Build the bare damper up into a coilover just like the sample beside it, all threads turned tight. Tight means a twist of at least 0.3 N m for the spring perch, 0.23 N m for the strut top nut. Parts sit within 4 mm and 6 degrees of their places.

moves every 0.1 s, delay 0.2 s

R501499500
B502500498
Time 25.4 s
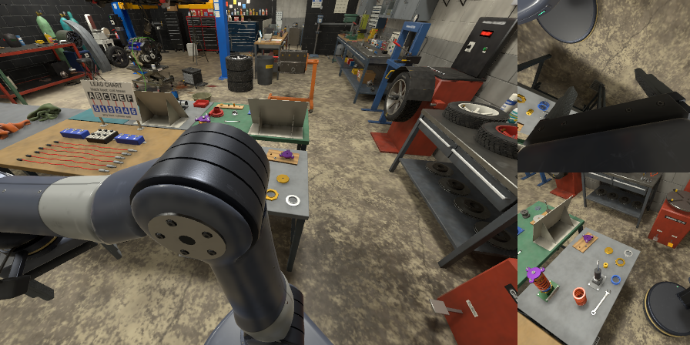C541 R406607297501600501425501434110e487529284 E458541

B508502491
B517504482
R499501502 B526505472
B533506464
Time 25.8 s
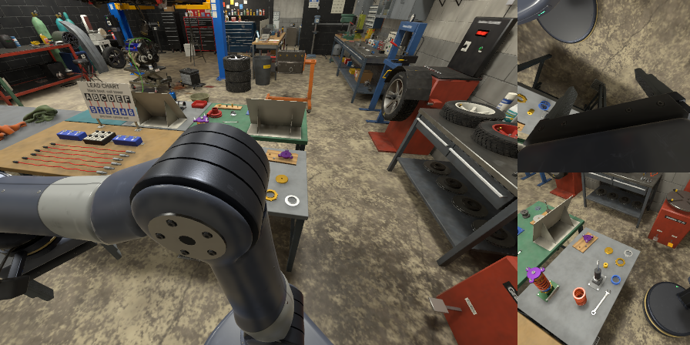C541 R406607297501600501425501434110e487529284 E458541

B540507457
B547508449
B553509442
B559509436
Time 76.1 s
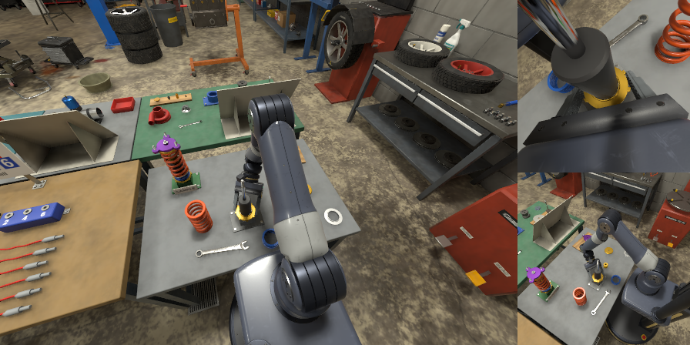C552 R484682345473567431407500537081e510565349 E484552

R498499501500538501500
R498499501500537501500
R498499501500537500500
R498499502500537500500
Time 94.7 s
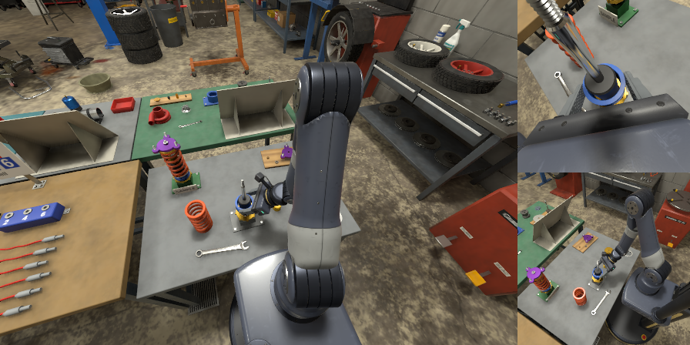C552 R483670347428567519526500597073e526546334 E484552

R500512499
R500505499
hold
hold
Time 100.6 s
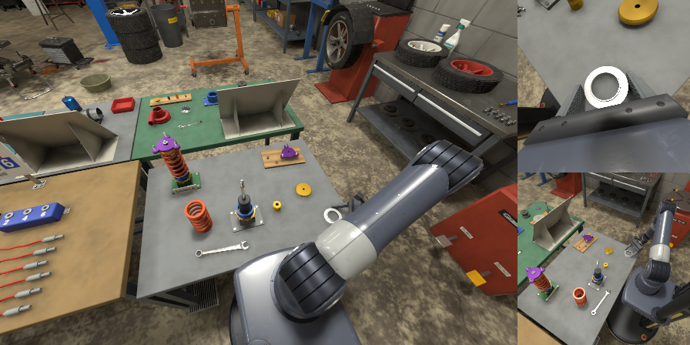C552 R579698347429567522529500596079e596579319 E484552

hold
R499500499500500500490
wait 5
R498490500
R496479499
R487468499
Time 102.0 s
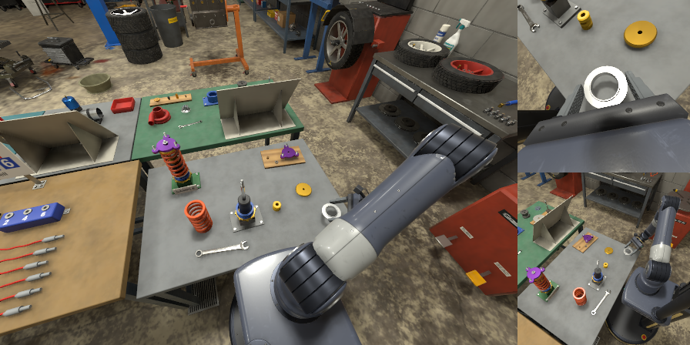C552 R570681347429568522529500596078e587562317 E484552

R464459498500499501500
R465460498
R465459498
R464459498
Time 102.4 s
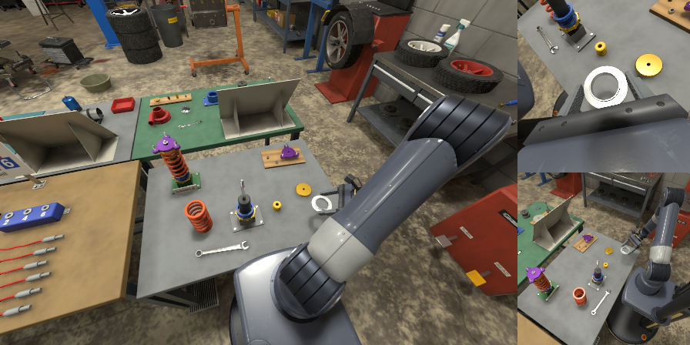C552 R555664346429567521528500596078e572546313 E484552

R464459498500499501500
R465460498
R465459499
R465459498
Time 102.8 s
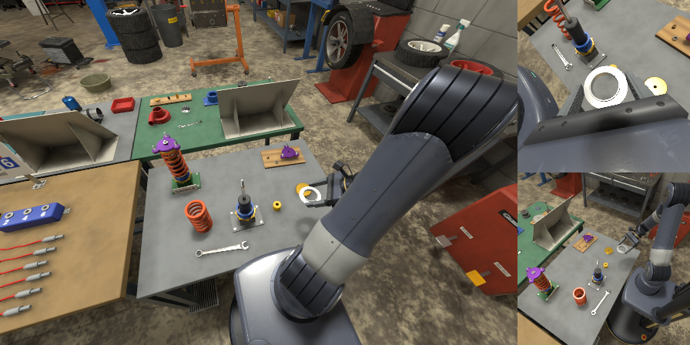C552 R540646346429567520527500596078e553533303 E484552

R464460498500499501500
R462463499
R459465499
R456470499501499501500
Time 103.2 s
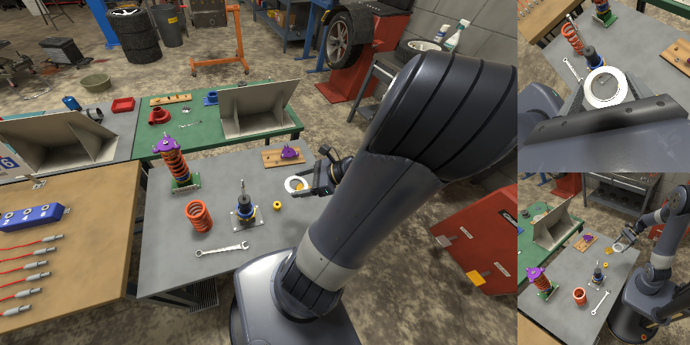C552 R524629346429567520527500596078e535525288 E484552

R454476500
R451485502
R450494502
R452502503
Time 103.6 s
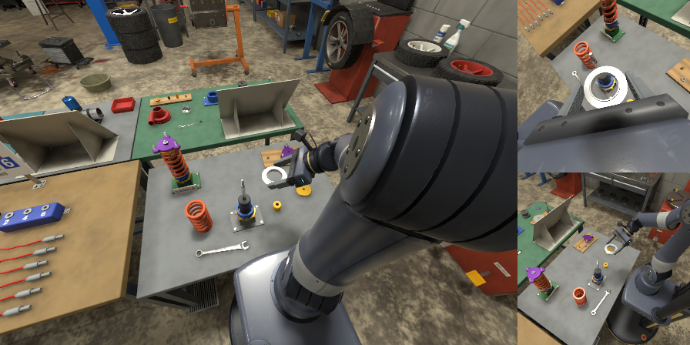C552 R504618346428567519526500597078e526524273 E484552

R457508503
R468510502
R480508502500500500500
R492504502
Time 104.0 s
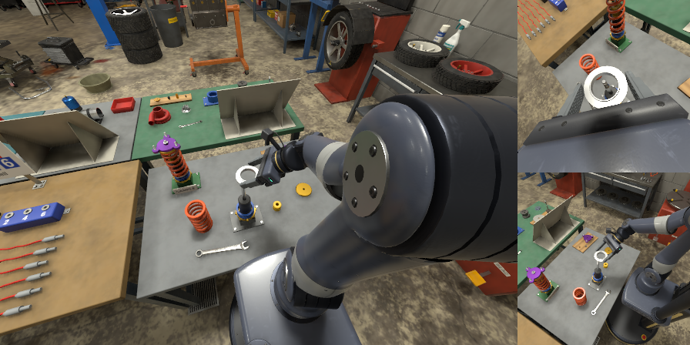C552 R485621347428567519526500597078e526524273 E484552

R498502501
hold
hold
hold
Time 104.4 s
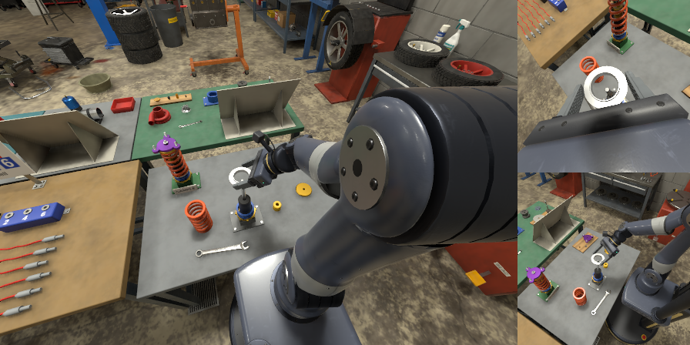C552 R483622347428567519526500597078e526524275 E484552

hold
R501500501
R502500501
hold
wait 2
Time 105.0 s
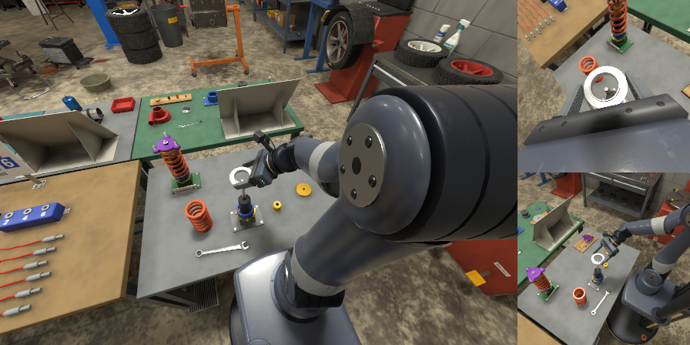C552 R483622347428567519526500597078e526524275 E484552

R500508500
R500519500
R500531500
R501540500
R501546500
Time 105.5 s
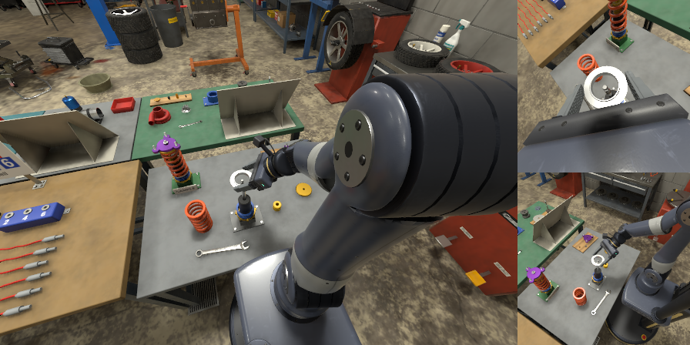C552 R483630347428567519526500597078e526524283 E484552

R501547500
R500541500
R500533500
R501526499
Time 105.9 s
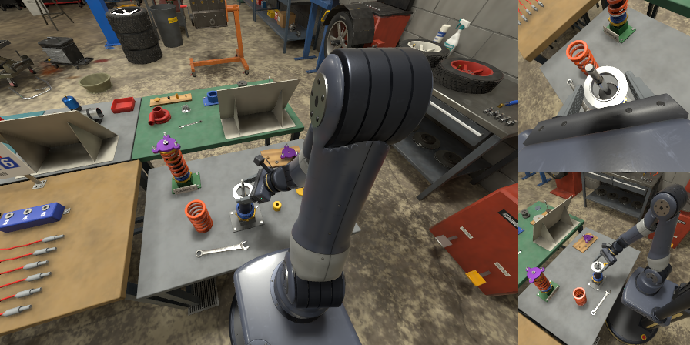C552 R483649347428567519526500597078e526530307 E484552

R501522499
R501526499
R500533500
R500531500
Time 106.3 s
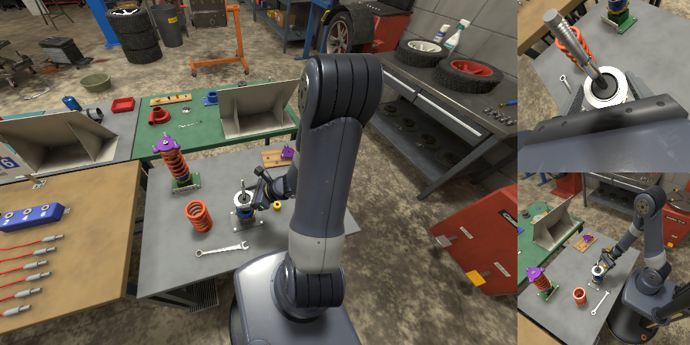C552 R483661347428567519525500597078e526538323 E484552

R500525500
R500516500
R500509500
R501504500
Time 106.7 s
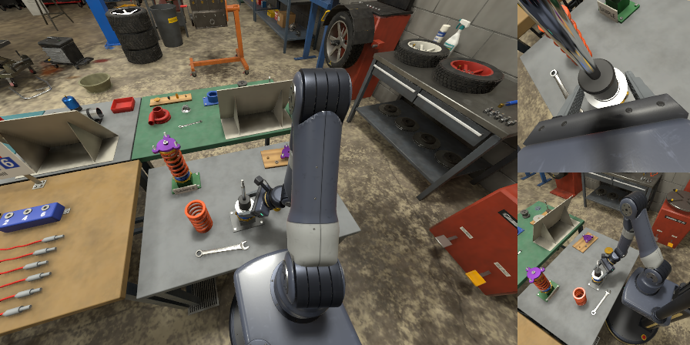C552 R483672347428567519526500597078e525548336 E484552

hold
R500500500
hold
R500499500500500500520
hold
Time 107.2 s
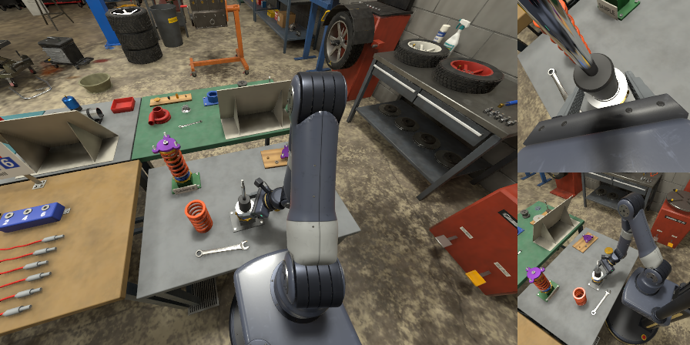C552 R483673347428567519526500597078e525550337 E484552

hold
hold
hold
hold
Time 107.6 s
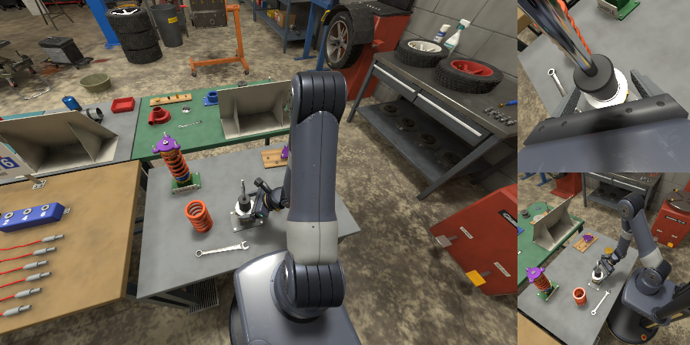C552 R483673347428567519526500597098e525549337 E484552

R502499499
R509497497
R518493496
R528490494
R536490494499500500460
